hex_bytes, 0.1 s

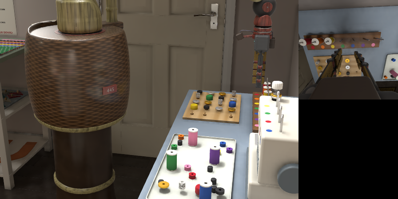R 412 458 1482, 1 100 0, -23 0 -97, 44. Base. Camera 608, 0 34 94, 100 1 0

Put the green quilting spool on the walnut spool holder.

77091081F800800800AA2800800800
